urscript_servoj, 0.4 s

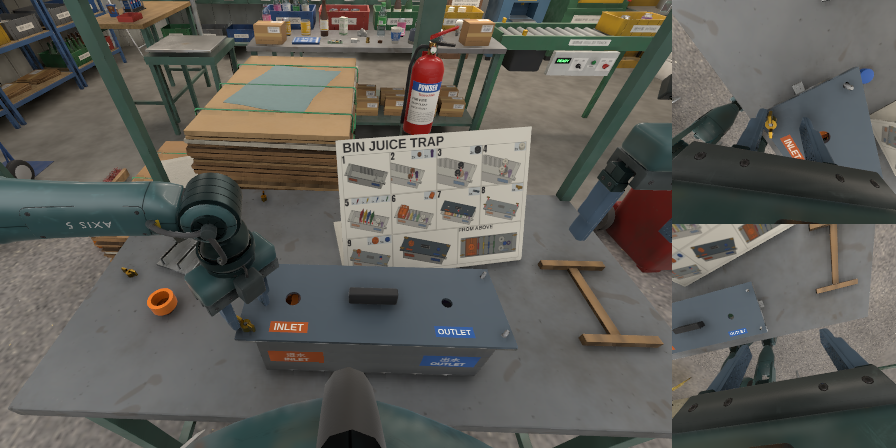R joints 99 72 -79 115 -79 106 46, 379 -328 318, 0 -1 -100, 0 -100 1, 96. L joints 85 45 -98 121 -99 82 -53, 365 149 139, -1 0 -100, 76 -65 -1, 46. Torso joints 490. Base. Camera 111 3 572, 72 2 -69, 3 -100 0
servoj([1.7343, 1.2540, -1.3847, 2.0126, -1.3791, 1.8572, 0.7942]) # right
rq_move(34) # right
servoj([1.4865, 0.7820, -1.7161, 2.1198, -1.7252, 1.4335, -0.9246]) # left
rq_move(147) # left
set_torso([0.490])
set_base([0.000, 0.000, 0.0000])

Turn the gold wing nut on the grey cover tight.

servoj([1.7358, 1.2566, -1.3834, 2.0143, -1.3776, 1.8588, 0.7936]) # right
servoj([1.5007, 0.6816, -1.7227, 2.0514, -1.7136, 1.4261, -0.9047]) # left
rq_move(149) # left
set_base([0.000, 0.000, -0.0001])
